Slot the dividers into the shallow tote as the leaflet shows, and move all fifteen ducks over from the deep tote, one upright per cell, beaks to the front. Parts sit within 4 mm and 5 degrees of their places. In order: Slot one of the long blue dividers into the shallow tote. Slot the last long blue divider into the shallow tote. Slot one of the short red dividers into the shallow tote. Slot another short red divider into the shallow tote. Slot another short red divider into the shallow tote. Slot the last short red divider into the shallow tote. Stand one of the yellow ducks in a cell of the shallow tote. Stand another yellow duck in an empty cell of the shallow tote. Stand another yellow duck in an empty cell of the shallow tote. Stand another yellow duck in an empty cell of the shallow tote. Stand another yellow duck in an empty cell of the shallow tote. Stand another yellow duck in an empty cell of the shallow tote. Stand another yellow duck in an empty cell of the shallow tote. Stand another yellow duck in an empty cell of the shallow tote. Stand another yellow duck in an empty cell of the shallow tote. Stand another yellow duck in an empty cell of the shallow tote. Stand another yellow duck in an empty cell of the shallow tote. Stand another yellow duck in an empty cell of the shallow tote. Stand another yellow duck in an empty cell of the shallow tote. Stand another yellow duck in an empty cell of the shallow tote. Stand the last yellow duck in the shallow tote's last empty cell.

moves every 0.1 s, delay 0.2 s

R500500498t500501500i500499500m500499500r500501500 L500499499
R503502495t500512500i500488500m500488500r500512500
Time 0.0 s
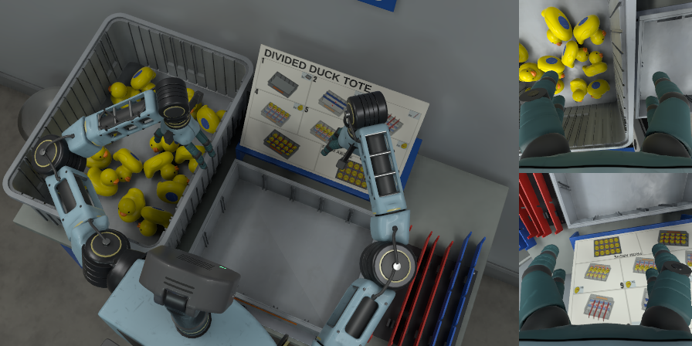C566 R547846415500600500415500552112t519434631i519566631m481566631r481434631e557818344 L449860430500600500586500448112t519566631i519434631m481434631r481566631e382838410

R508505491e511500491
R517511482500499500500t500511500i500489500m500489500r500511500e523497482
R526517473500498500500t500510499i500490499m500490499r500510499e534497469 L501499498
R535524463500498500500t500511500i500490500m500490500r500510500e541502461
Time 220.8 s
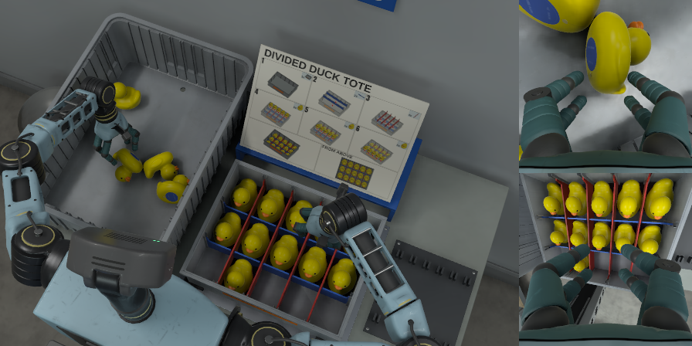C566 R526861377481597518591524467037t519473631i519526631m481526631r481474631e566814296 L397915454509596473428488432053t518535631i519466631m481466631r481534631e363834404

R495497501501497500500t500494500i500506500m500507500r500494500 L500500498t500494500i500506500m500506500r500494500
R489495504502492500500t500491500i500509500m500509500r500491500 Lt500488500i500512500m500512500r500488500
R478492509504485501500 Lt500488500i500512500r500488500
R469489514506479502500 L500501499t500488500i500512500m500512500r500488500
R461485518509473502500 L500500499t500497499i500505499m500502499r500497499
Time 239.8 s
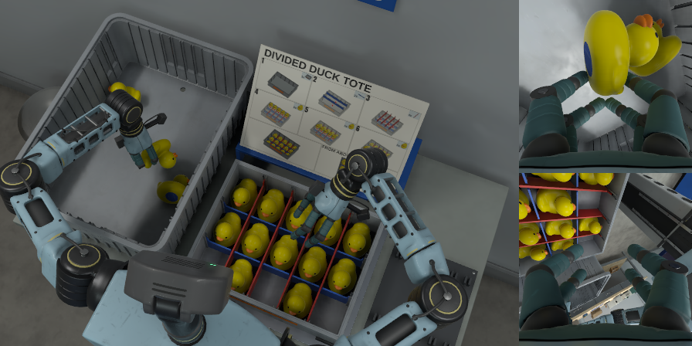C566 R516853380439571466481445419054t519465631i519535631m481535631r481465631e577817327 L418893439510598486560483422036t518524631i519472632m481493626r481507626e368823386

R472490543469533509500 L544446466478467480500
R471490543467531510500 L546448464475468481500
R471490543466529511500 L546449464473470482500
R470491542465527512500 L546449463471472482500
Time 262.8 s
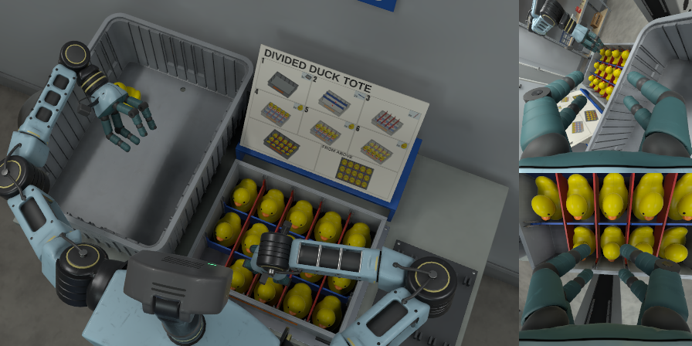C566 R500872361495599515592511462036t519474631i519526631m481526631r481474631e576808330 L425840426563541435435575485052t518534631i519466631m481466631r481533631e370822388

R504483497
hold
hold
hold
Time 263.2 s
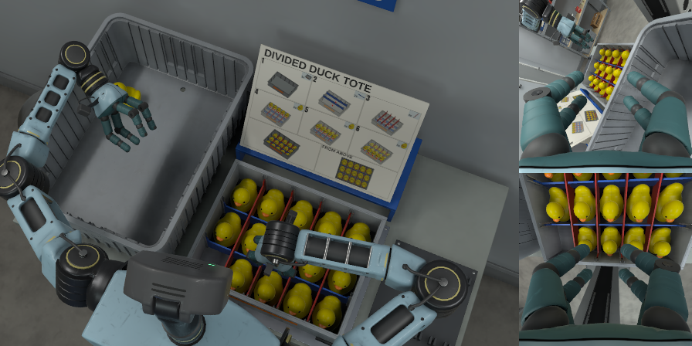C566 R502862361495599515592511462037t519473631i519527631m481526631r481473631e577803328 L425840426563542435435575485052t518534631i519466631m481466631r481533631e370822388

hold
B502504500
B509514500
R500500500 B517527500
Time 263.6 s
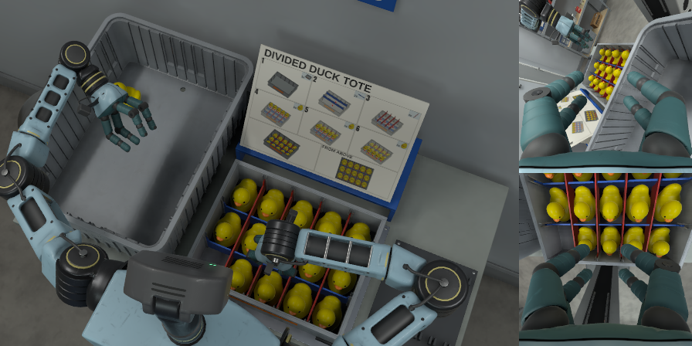C566 R502862362495599515592511462037t519473631i519527631m481526631r481473631e577803328 L425839426563542435435574485052t518534631i519466631m481466631r481533631e369822389

B523538500
B526543500
B525540500
B520532500
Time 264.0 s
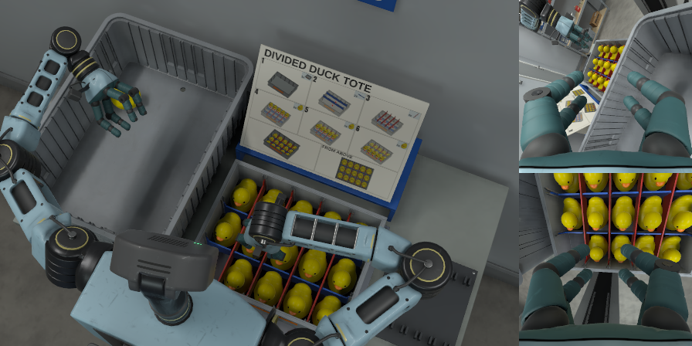C566 R490862378495599514592510462037t519473631i519527631m481526631r481473631e567804342 L413840444563541434435575485052t518534631i519466631m481466631r481533631e360822403

B511519499
hold
hold
hold
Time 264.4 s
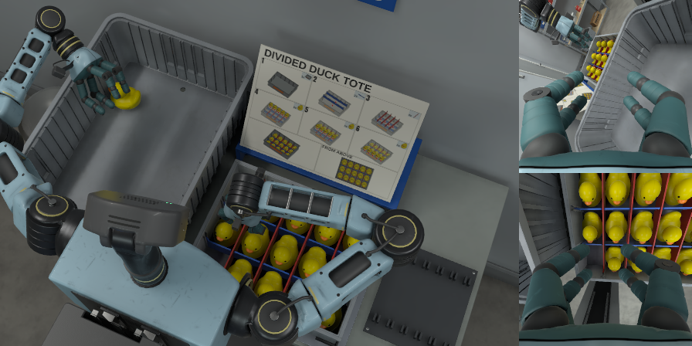C566 R486862384495599514592510462037t519473631i519527631m481526631r481473631e561803350 L409840449563542434435575485052t518534631i519466631m481466631r481533631e353821411

hold
hold
hold
hold
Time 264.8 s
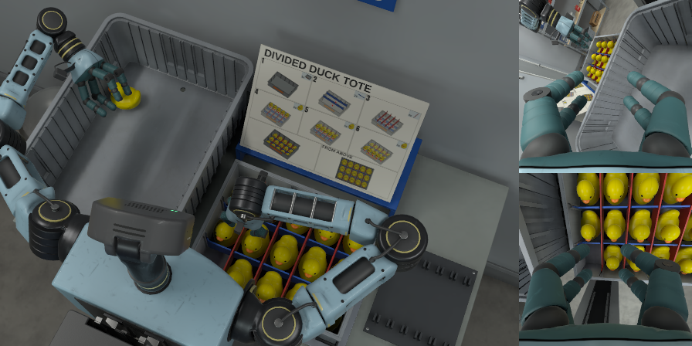C566 R486862384495599514592510462037t519473631i519527631m481526631r481473631e561803350 L409840450563541434435575485052t518534631i519466631m481466631r481533631e354822411

hold
hold
hold
hold
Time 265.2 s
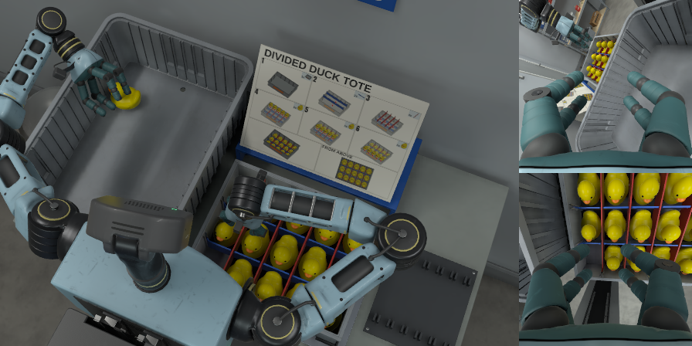C566 R486862384495599514592510462037t519473631i519527631m481526631r481473631e561803350 L409840449563542434435575485052t518534631i519466631m481466631r481533631e353822411

L500502502498497506500t500498500i500503500m500503500r500498500
L499506505496494513500t500494499i500509499m500509499r500491499
L498512511492488525500t500497500i500504500m500504500r500496500
L497518517489482535500t500492499i500511498m500511498r500489498
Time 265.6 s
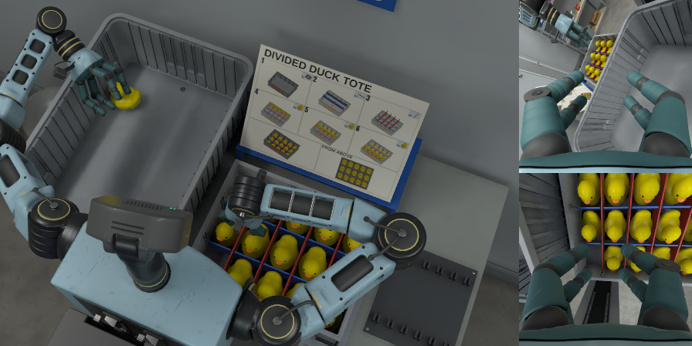C566 R486862384495599514592510462037t519473631i519527631m481526631r481473631e561803350 L408841450562544435431570482048t518533631i519468631m481468631r481532631e354821412

L497522522487475544500t500501501i500498501m500497501r500503501
L496525525487468549500
L496527527488463551500
L495528528491459550500t500502500
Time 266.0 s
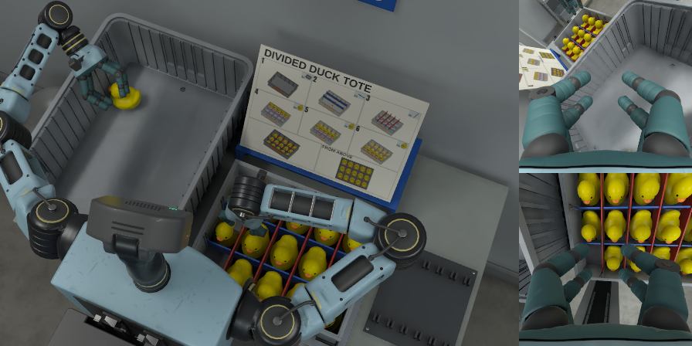C566 R486862384495599514592510462037t519473631i519527631m481526631r481473631e561803350 L407850459550567445417521449043t518530631i519471631m481470631r481529631e358819415

L495528528494455548500i500498500e511491509
L495529528497452546500e510492507
L495529527501450542500e508495506
L496529527504448540500e510498506
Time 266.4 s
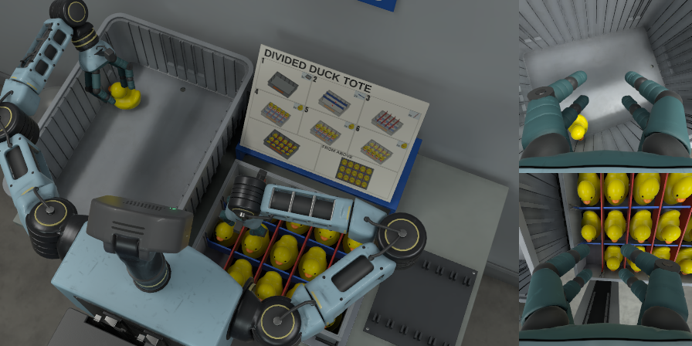C566 R486862384495599514592510462037t519473631i519527631m481526631r481473631e561803351 L405859468533585459449480417047t518532631i519469631m481469631r481531631e362817418

L496529527508446536500e509500506
L496529528511444534500e512501507
L496529528515443530500
L496529527518443527500
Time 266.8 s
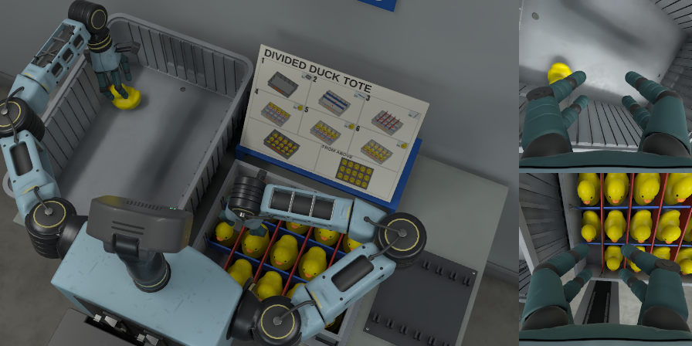C566 R486862384495599514592510462037t519473631i519527631m481526631r481473631e561803351 L403871480507598483528481406047t518532631i519468631m481469631r481531631e366816420

L496530527523443523500
L495531525526444520500
L494532521527449516500
L494532516526456512500
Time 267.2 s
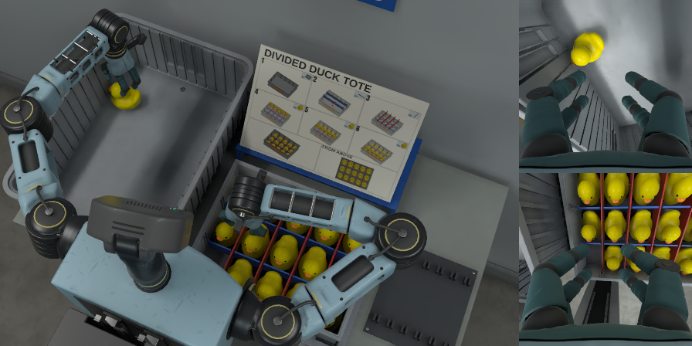C566 R486862384495599514592510462037t519473631i519527631m481526631r481473631e561803350 L401882490484598506582517445047t518532631i519468631m481469631r481531631e370819421

L494529511520469508500
L494525507513481505500e509509501
L496516503507491502500
hold
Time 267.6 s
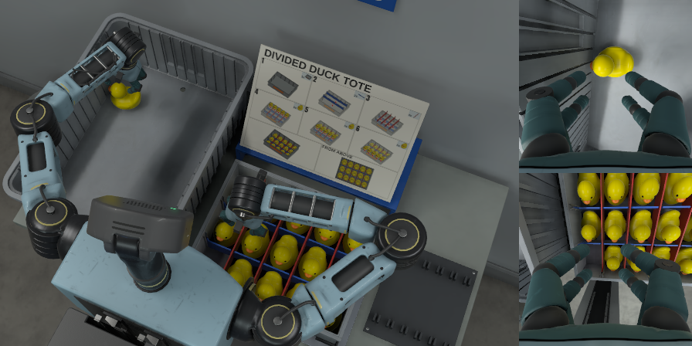C566 R486862384495599514592510462037t519473631i519527631m481526631r481473631e561803350 L399892495471594518593533483047t518532631i519468631m481469631r481531631e373823422

hold
hold
hold
L498506500
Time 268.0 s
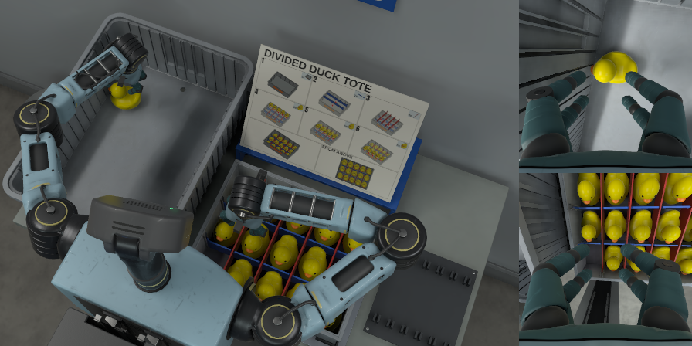C566 R486862384495599514592510462037t519473631i519527631m481526631r481473631e561803350 L398893495470593520593533485047t518532631i519468631m481469631r481531631e374824422

L495513501500501500500
L492523503500502500500
L489529505
L490529505
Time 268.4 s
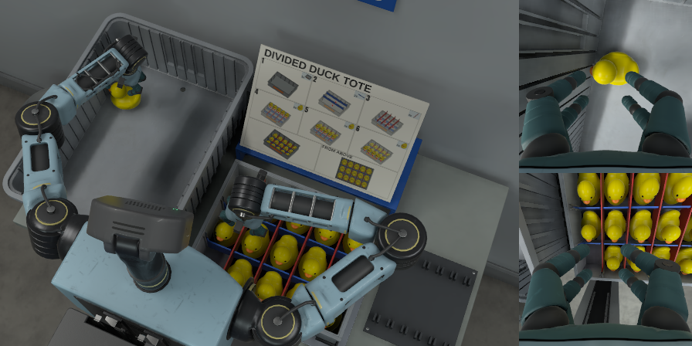C566 R486862384495599514592510462037t519473631i519527631m481526631r481473631e561803350 L397897496470593520593533484047t518532631i519468631m481469631r481531631e375825422

L492523504
L495515502
L497509501
L499505499
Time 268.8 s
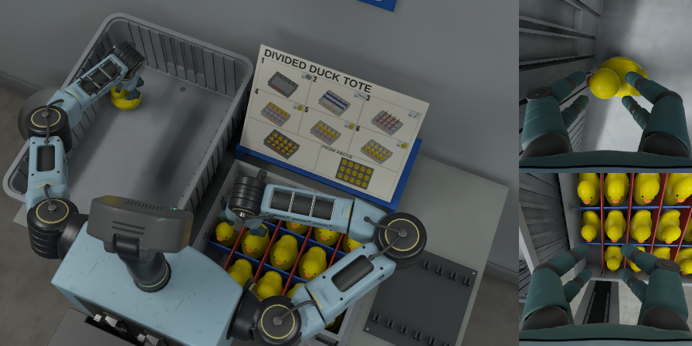C566 R486862384495599514592510462037t519473631i519527631m481526631r481473631e561803350 L394906498471594520593533483047t518532631i519468631m481469631r481531631e379829422

hold
hold
L500499499
hold
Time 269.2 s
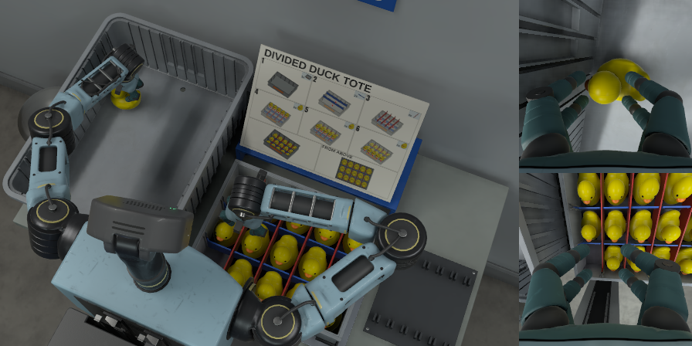C566 R486862384495599514592510462037t519473631i519527631m481526631r481473631e561803350 L394908498471593520593533483047t518532631i519468631m481469631r481531631e379830422

hold
R504499503 L500499499t500488500i500512500m500512500r500488500
R510499508501500501500
R521499512501500503500 L499500499t500488500i500513500m500512500r500487500
R532499515501499505500 Lt500497499i500505499m500505499r500495499
R542498519502499506500 Lt500494497i500511496m500512496r500489496
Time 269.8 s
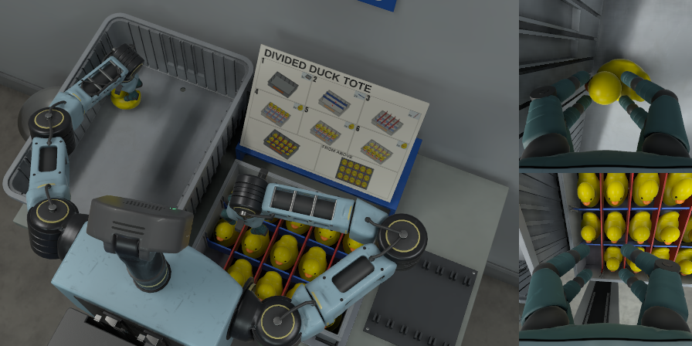C566 R488862386494599515592511462037t519473631i519527631m481526631r481473631e563804348 L393908498471593520593533483029t518522631i519477632m481477631r481523631e379830422

R547498522502499506500 L501498498t500489496i500518493m500519493r500482493
R547498523502500506500 L502491498t500488495i500519492m500520492r500480492
R543499522502500506500 L503480497500501500500t500488496i500518493
R533499517 L504464496
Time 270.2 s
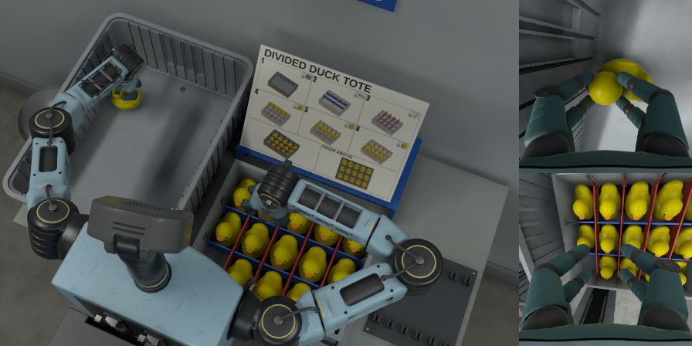C566 R504862393486598517591520463037t519473631i519527631m481526631r481473631e569806333 L394907498470593520593533483025t519520630i519479631m481479631r481521631e379830422

R523499511501500503500 L506450495499503501500t500489497e484477500
R513499505501500501500 L507436495496508502500
L506428495493516503500
L505424494487528505500
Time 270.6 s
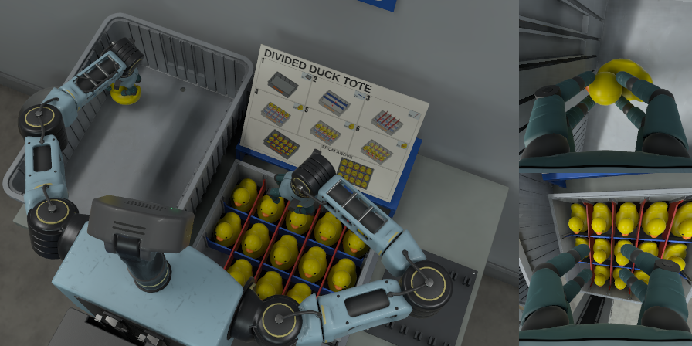C566 R514861398481597518590524464037t519473631i519527631m481526631r481473631e571808328 L395892497470593521592534479024t519520630i519479631m481479631r481521631e373823422

L504423493483539507500
L507427488479548508500
L511435481477554508500e500471503
L519450466476556507500
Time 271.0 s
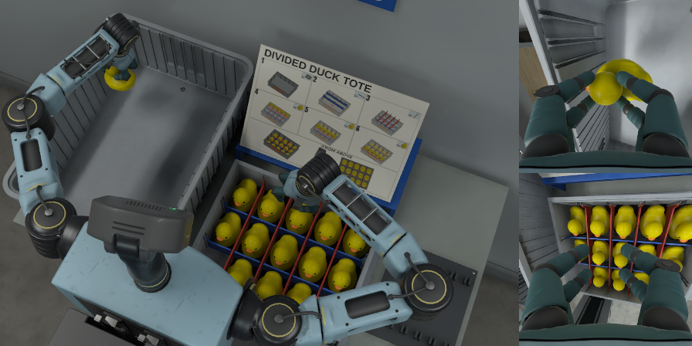C566 R514861398482597518590524464037t519473631i519527631m481526631r481473631e571808327 L397866495471594517572533439024t519520630i519479631m481479631r481521631e370814422

L526465453475557507500
L532480442476556506500
L536489436476555504500
L537496432477553503500
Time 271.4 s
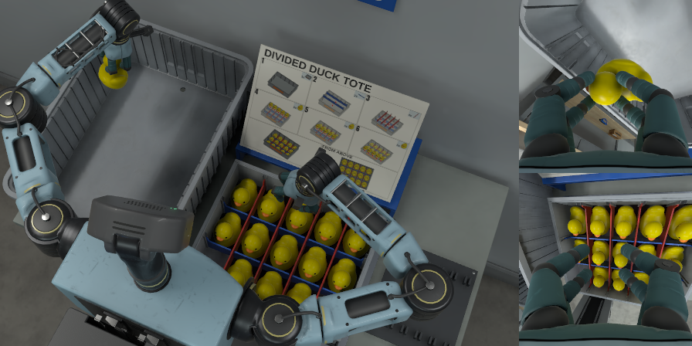C566 R514861398482597518590524464037t519473631i519527631m481526631r481473631e571808327 L405853481471595511513515402024t519520630i519480631m481479631r481521631e367807421

Re501500501 L538498431477552502500e499491499
L538499431477552501500e502482500
Re500498501 L538499431477552500500e506481502
L537500431477552500500e513484505
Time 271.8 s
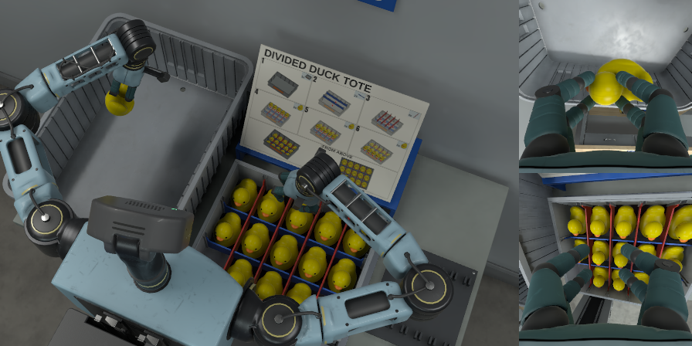C566 R514861398482597518590524464037t519473631i519527631m481526631r481473631e571808327 L417852457472596505452490413024t519520630i519479631m481479631r481521631e365805420

L537500431478552499500e516484506
L537500431478552498500e521486508
L537499431478551497500e526492510
L538499431478551496500e532498512
